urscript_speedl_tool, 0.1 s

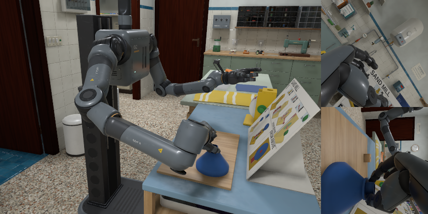R 183 377 700, 71 64 31, -25 -19 95, 10, tips 16 29 123, 25 66 124, 6 44 66, -13 41 58. L 416 205 1077, 12 -18 -98, -98 13 -14, 40, tips 16 -9 125, 27 -86 125, 6 -46 84, -13 -40 71. Base. Camera 469, 1 33 94, 100 -2 0

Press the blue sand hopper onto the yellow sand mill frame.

speedl(in_tool([0.000, 0.000, 0.000, 0.00, 0.00, 0.00]), a=5) # right
rq_move(255) # right
set_thumb([0.000, 0.000, 0.000]) # right
set_index([0.000, 0.000, 0.000]) # right
set_middle([0.000, 0.010, -0.009]) # right
set_ring([0.000, 0.000, 0.000]) # right
speedl(in_tool([0.000, 0.000, 0.000, 0.00, 0.00, 0.00]), a=5) # left
rq_move(0) # left
set_thumb([0.004, 0.113, -0.080]) # left
set_index([0.019, -0.116, -0.085]) # left
set_middle([0.000, -0.323, -0.040]) # left
set_ring([-0.039, -0.357, 0.064]) # left
set_base([0.000, 0.000, 0.00])
